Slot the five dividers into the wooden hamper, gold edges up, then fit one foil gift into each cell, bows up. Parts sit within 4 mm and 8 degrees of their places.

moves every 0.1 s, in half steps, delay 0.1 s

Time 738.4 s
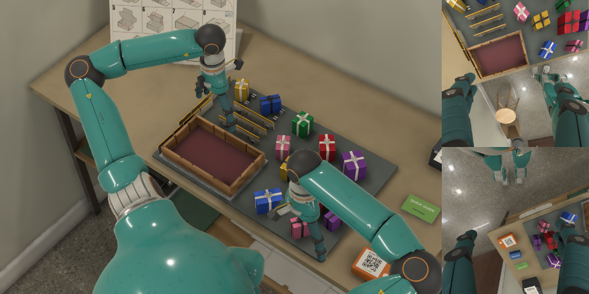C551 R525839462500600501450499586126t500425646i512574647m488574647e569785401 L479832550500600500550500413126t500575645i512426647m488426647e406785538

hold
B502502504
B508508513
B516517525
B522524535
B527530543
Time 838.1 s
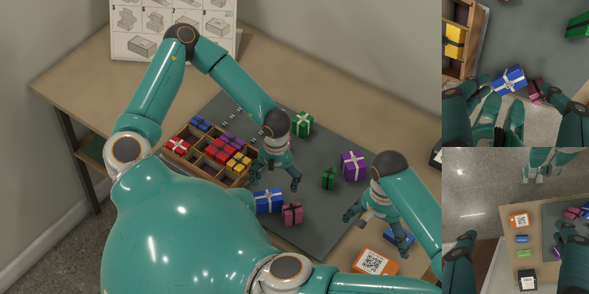C551 R566839459500600501429499570126t500425646i512574647m488574647e589788388 L513884528498600498596501472085t500552645i512450647m488450647e460790567

L478506487504436499500
L483504490502456499500
hold
L498500501500496500500
hold
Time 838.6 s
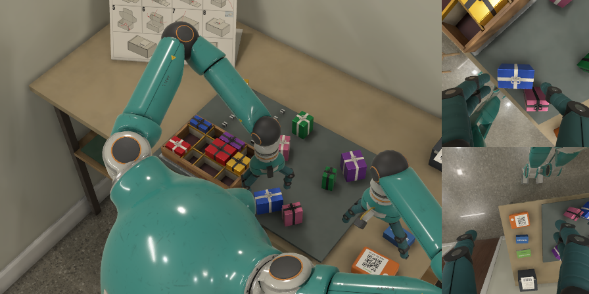C551 R566839459500600501429499570126t500425646i512574647m488574647e588788388 L509885526501600500599499517085t500552645i512450647m488450647e459789567

L500500500
L500512500
L500528500
L500536500
L502534499499500502500
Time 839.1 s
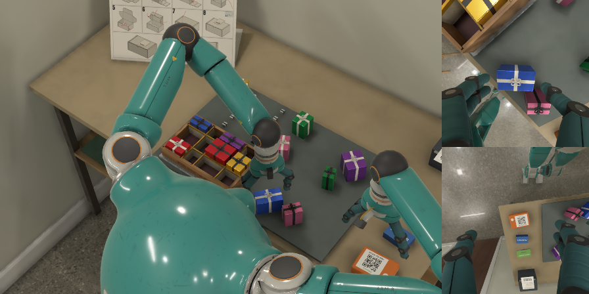C551 R566839459500600501429499570126t500425646i512574647m488574647e588788388 L508888526500600501598500518085t500552645i512450647m488450647e460791568

L500524500
hold
hold
hold
hold
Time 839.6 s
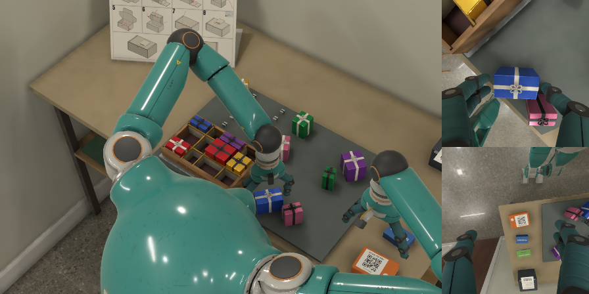C551 R566839459500600501429499570126t500425646i512574647m488574647e588788388 L509893526499600500598501518085t500552645i512450647m488450647e462795568

hold
L500502500
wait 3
Lt500492500i500504500m500504500
hold
Lt500494500i500505500m500504500
Lt500499500i500505500m500505500
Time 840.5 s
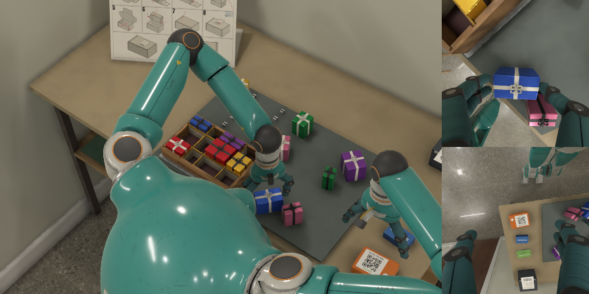C551 R566839459500600501429499570126t500425646i512574647m488574647e588788388 L509894526499600500598501518077t500546645i512452647m488452647e462795568

Li500505500m500505500
Lt500499500i500505500m500505500
Lt500498500i500505500m500505500
Lt500500501i500500499m500505500
Lt500496500i500502500m500502500
Lt500490499i500506499m500505499
Lt500484498i500510499m500509499
Li500510499
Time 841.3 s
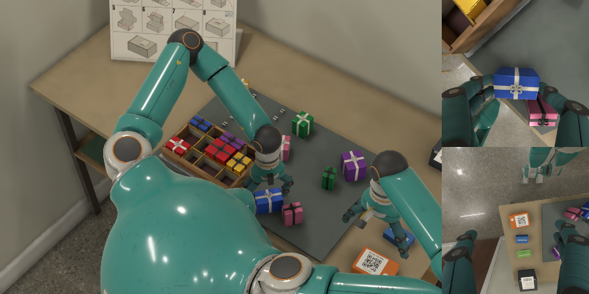C551 R566839459500600501429499570126t500425646i512574647m488574647e588788388 L509894526499600500598501518068t500544645i512459646m488459647e462795568

L500494500t500485498i500512499m500512499
L500472500i500513499
L497446503m500512499e483458499
L488420508499502498500
L474416518501510498500
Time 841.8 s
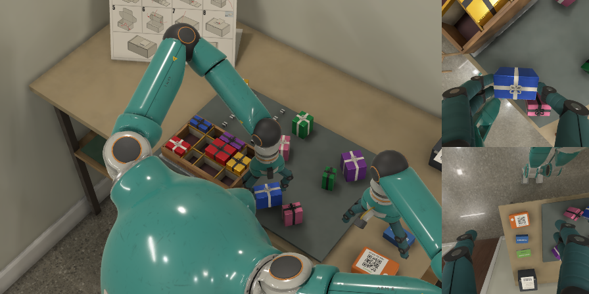C551 R566839459500600501429499570126t500425646i512574647m488574647e588788388 L508886526499600500598501517065t500542645i512460646m488460647e460791568

L448440537503526497500
L423470551503542495500
L413490560504552493500
L411498560506558492500e364498503
L411500560509560493500e362502490
